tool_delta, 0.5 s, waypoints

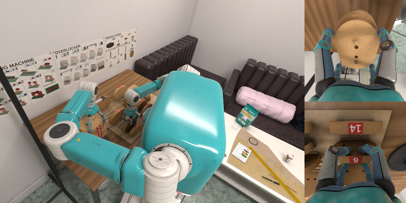R -37 832 748, 0 100 -1, -98 0 -18, 28, tips 0 -20 122, 20 0 123, 0 21 122, -21 0 122. L -241 688 595, -6 100 1, 98 5 20, 123, tips 0 69 124, 68 0 125, 0 -68 124, -70 0 124. Base. Camera 917, 9 65 76, 99 -13 0

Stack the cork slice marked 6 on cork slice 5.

R501505426497499496484t500531477i457500460m500457462r543500462 L507502434489498479502t500501499i501500498m500499498r500500499 B500500500
